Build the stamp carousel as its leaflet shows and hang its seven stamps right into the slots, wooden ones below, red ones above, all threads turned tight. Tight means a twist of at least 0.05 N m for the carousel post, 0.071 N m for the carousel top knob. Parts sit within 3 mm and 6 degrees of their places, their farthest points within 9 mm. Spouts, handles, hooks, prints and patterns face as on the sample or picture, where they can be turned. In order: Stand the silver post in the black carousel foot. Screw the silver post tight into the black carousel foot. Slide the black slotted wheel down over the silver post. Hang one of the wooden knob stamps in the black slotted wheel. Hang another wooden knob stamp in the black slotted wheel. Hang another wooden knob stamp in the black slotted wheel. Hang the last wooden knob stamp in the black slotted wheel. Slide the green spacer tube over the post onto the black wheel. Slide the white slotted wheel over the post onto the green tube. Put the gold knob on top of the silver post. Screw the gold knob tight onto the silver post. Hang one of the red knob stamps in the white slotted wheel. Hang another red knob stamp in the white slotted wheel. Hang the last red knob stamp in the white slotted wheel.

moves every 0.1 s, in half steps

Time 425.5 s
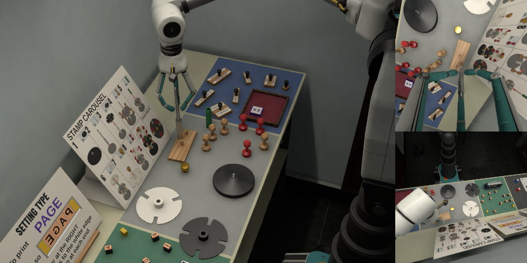C545 R474751532501600500411501546020t500483699i514508699m486508699e555657562

R501536498
hold
hold
hold
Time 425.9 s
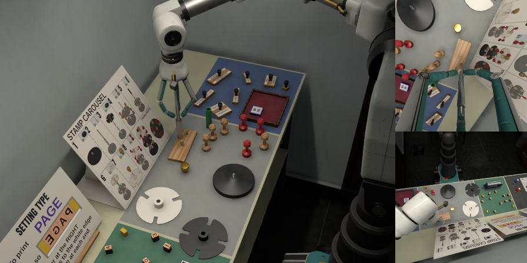C545 R474755532500600500411500546020t500483699i514508699m486508699e555660562

hold
Rt500503500i498499500m502499500
R500496498t500505500i496498500m504498500
R500494498t500505500
R500488498t500505500i496498500m504498500
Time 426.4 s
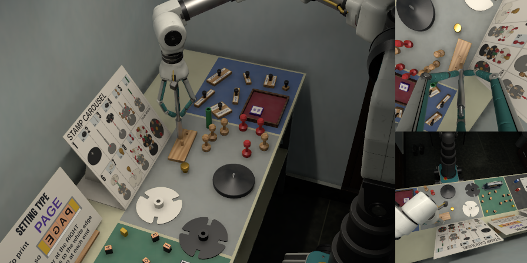C545 R474755532500600500411500546012t500488699i511506699m489506699e555660562

R500478498t500505500i496498500m504498500
R501466498t500505500i496498500m504498500
R503448495500498502500t500503499i496498499m504498499
R506434490500494502500t500507497i489494495m511494495
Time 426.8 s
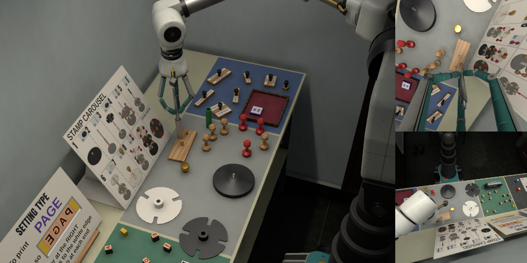C545 R474751532500600500411500546008t500492700i510506700m490505700e555658562

R524422470502478500500t500511495i483491492m517491492
R544418449502460500500t500511495i482490491m518490491
R568424421502444500500i482491492m518491492e526462514
R584436402500436500500e528464514
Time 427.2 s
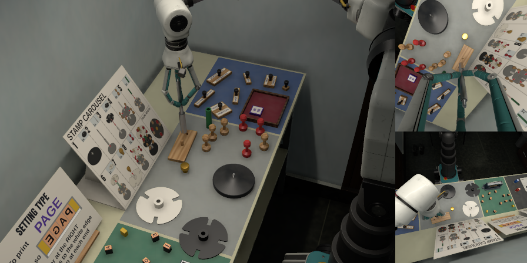C545 R477741527500600500406500534005t500493698i509504699m491504699e558652564

R595452390500434498500i482492492m518492492e523470511
R600466384500434498500i482493492e516478507
R604482381500434498500e509488504
R604494381500434498500e497494497
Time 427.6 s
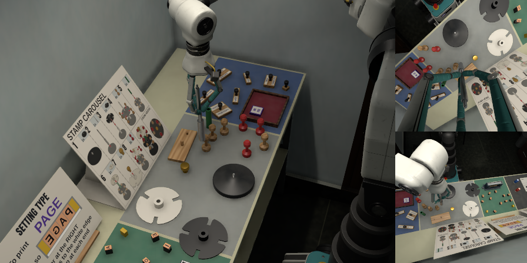C545 R492734511499600501400499499005t500494698i509505699m491505699e561648565

R602512382500434498500
R599526387500434498500
R584546402500440498500t500509497i481493492m519493492
R565558425500448498500
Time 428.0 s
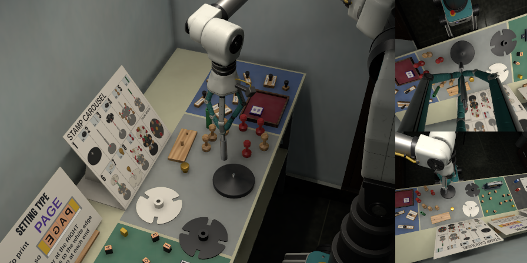C545 R509737492499600501408500460005t500494698i509505699m491505699e558649563

R540558452500464498500
R523550474
R510534489500490500500
R505522495
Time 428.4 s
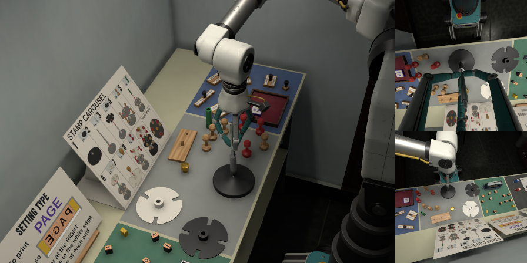C545 R514745486500600501416500446005t500494698i509505699m491505699e555653562

hold
Ri482494493m519494493
hold
hold
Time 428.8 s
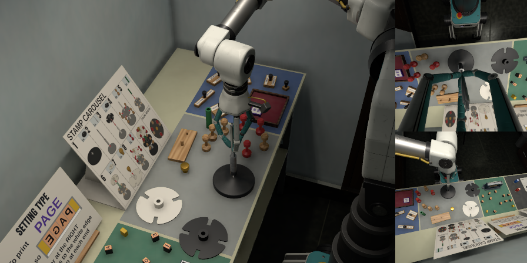C545 R514746486499600500416500445004t500495698i509505698m491505698e555653562

hold
hold
Rt500507498i481495493
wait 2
R502510501498502500500
R503512503497502503500
R505516505493500506500
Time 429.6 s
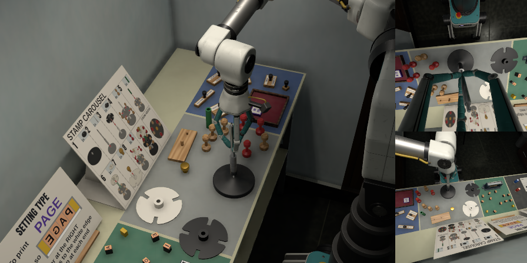C545 R514746486498600499416498446004t500495698i508505698m491506698e556654562

R506520507493500506500t500506498i481496493m520494492
R505524505493500504500
R505526503
R502522501t500502500i480496493m521495493
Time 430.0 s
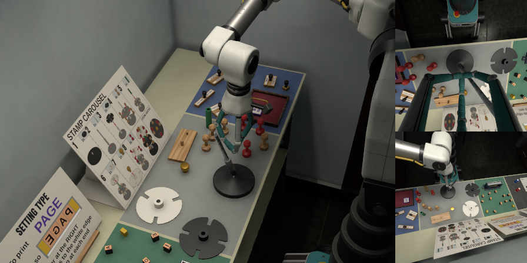C545 R515750486496600495416495445000t500497697i504505697m495505697e559656565

R500514500t500508497i488490495m513491495
hold
Rt500500502i501498502m499499502
R501500498i499499502m500499502
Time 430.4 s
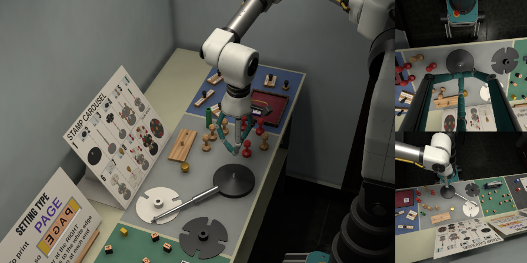C545 R515751487496600495416494446000t500496699i506504699m493504699e560657565

Rt500501501i498498501m502498501
Rt500502500i496497500m505497500
Rt500506498i493496497m507496497
Ri493496497
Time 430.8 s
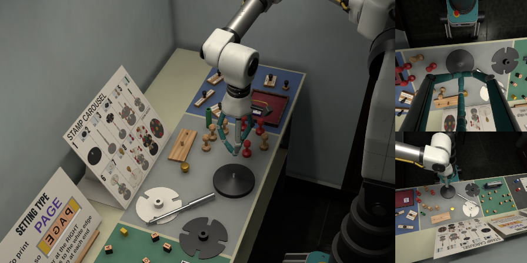C545 R515752487496600495416494446000t500496700i505504700m494503700e560657565

Ri493496497m507496497
R497498497500502500500t500505498i494496497m505497497
R490500492500506500500t500495500i502501499m497501499
R477502483500512500500t500483500i513507499m487507500
R456508469500524498500t500478500i518510500m483510500
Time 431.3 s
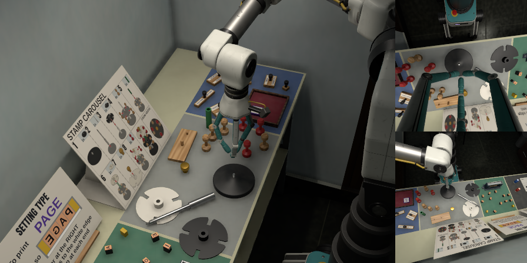C545 R513752485496600495414494449019t500484700i513508699m486508700e558658564

R432512456500538498500t500484500
R406516442500552498500i507504500
R387518430500562498500
R375520422499566496500
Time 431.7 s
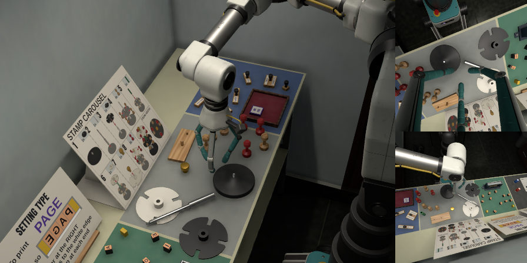C545 R498755477497600496403496474042t500473700i524514700m477514699e547661555

R370522417499568496500
R368524418500568498500
R370526417501568498500
R370530417501568498500
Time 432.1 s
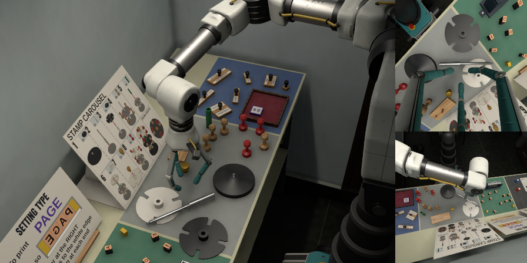C545 R478759464499600497401499511042t500473700i524514700m477514699e532666538

R375538420503566497500
R382548425504564499500
R399556435504558499500
R427558451504548501500
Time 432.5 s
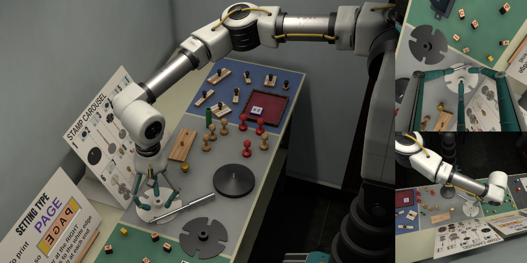C545 R460766453501600499410501544042t500473700i524514700m477514699e521672517

R454554470502536501500
R478544485
R490534494500510502500
hold
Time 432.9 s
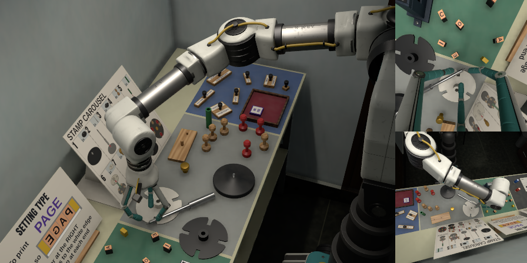C545 R456774450500600500416500554042t500473700i524514700m477514699e519677508

hold
hold
hold
R502504500
R504512499500502500500
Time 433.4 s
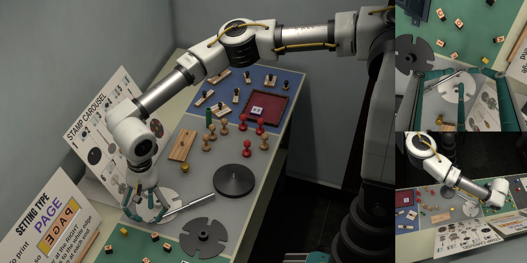C545 R456774450500600500416500554042t500473700i524514700m477514699e519678508

R504522499
R504530499
R504534499
R504534499
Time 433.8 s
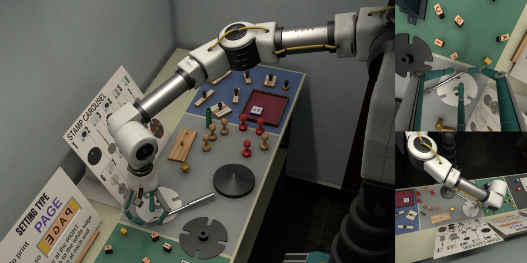C545 R456779451500600500417500555042t500473700i524514700m477514699e520680507

R501528498
R501520498
hold
R502506500
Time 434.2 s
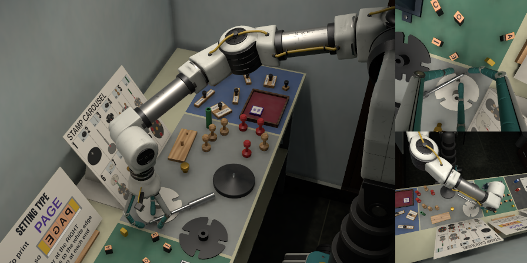C545 R456782451500600500417500555042t500473700i524514700m476513699e520682506

hold
Rm499501501
hold
Rm499501502
Rt500502501m500500501
hold
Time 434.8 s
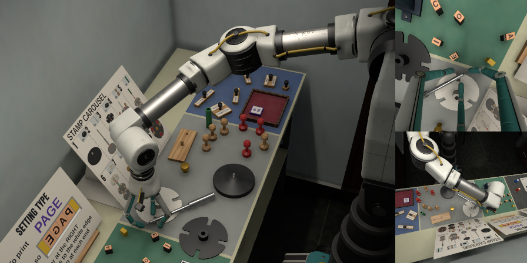C545 R456782451500600501417500555041t500474700i524514700m477513698e520682506

hold
Rt500502501
Rt500503501
Rt500503500
Rt500505499
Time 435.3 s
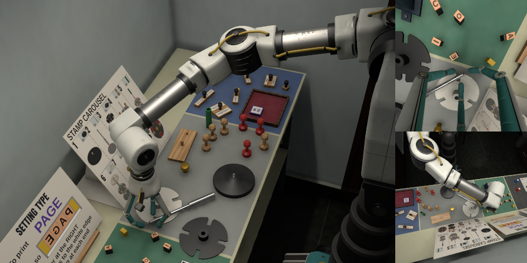C545 R456782451500600501417500555038t500477701i524514700m477513698e520682506

Rt500505499
hold
Rt500503500
Rt500503500
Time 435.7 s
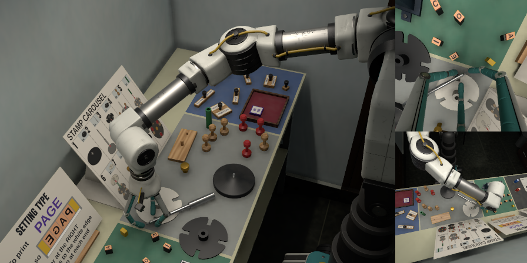C545 R456782451500600501417500555034t500483701i524514700m477513698e520682506

Rt500504500
Rt500504499
Rt500504499
Rt500504499
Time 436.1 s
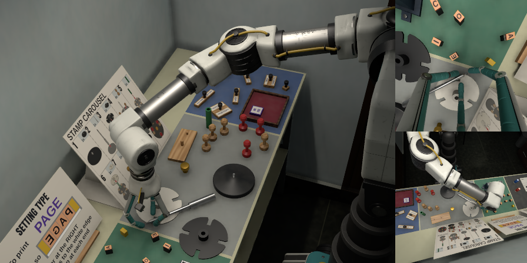C545 R456782451500600501417500555031t500488700i524514700m477513698e520682506

Rt500503500
Rt500503500m502499501
Rm501499501
hold
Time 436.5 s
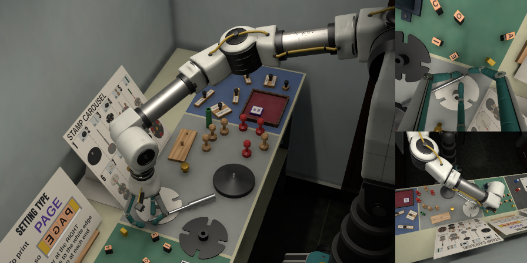C545 R456782451500600501417500555028t500492700i524514700m477513698e520682506

hold
hold
hold
Rm501500500
hold
hold
hold
Rm502499501
Rm501499501
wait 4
Rm501500500
hold
hold
Rt500498499m502499501
hold
Rt500497500m501499501
